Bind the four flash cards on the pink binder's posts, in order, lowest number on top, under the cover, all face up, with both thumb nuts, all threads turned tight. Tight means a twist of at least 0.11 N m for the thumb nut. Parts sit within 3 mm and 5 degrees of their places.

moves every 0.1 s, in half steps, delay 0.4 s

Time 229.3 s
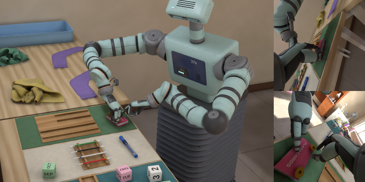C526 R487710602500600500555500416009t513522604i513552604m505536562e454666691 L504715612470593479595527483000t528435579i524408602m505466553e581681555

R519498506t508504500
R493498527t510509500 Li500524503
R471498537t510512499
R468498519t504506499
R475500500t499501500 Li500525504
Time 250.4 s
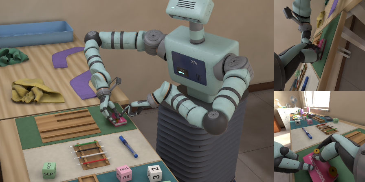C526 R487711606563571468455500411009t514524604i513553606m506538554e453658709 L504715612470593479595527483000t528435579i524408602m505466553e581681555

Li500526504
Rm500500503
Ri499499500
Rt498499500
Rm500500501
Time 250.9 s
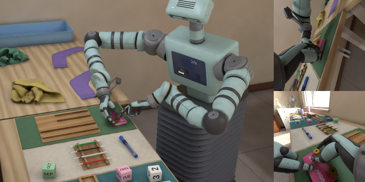C526 R487711606563571468454500411016t514519604i513559606m506537560e453658709 L504715612470593479595527483000t528435579i525408602m505466553e581681555

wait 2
R503500499500494500500t497500500
R501502498500490500500
R499502497500482500500
R497502495500474500500
R498500493500462500500
R499500496500452500500t495500500 Li499526505
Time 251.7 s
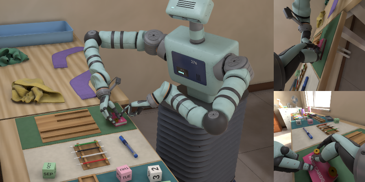C526 R487711606564571470457500410015t513520605i512558606m506537562e453657709 L504715612470593479595527483000t528435579i525408602m505466553e581681555

R499500496498448499500
R500500494498448499500
R500500494498460499500t494500499
R501500496498476499500
R500500500500488500500 Li500526504
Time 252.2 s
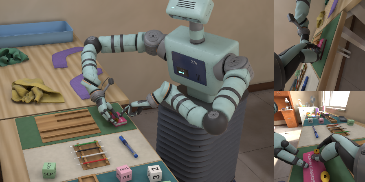C526 R487711606570571493489501401015t514520605i512558606m506537562e453664704 L504715612470593479595527483000t528435579i524408602m505466553e581681555

hold
R498500499500498500500
Rt495499500
hold
hold
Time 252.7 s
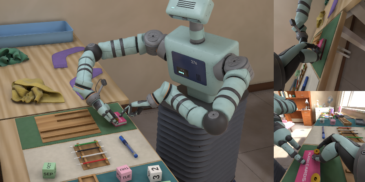C526 R487711606570570511515500401014t513521604i512558606m506537562e454670696 L504715612470593479595527483000t528435579i524408602m505466553e581681555

R499502502499510502500t499504500i500494500
R497504501499518502500t500504500
Ri501493500
R500502500500504500500t499504500i501493500 Li500525504
Rt499504500i500498499
Rt499502500i500499499
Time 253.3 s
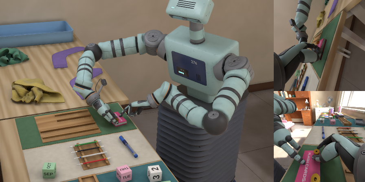C526 R487711606570571509513500401013t512521604i512557606m506537562e454669697 L504715612470593479595527483000t528435579i524408602m505466553e581681555

Rt500513496i503483494m500500499
Rt501526489i506470486m500500497
Rt503535481i508462476
Rm500500497
Rm500500497 Li501525503
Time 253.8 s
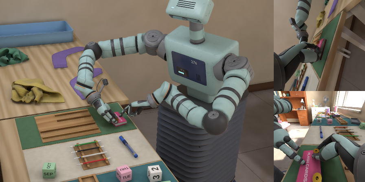C526 R487711606570571505507500400007t514525605i513552606m506537562e454669698 L504715612470593479595527483000t528435579i524408602m505466553e581681555

R500500500500504500500t503534482i508462476
R502502501500522500500m500500497
R501502503502540501500
R499502504502546501500e495458534 L503522499i501525504
R499504504500548500500m500500498
R499504504499542502500
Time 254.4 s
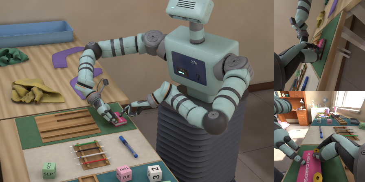C526 R487711606570571502504499400005t514526604i514550606m506537557e454669699 L504715612470593479595527483000t528435579i524408602m505466553e581681555

R497504503499534502500e498446499 Li501527504
R499502504501530498500m500501498
R502504507501534498500e503540528 Li500527505
R500502506500544500500
R496502505499550502500
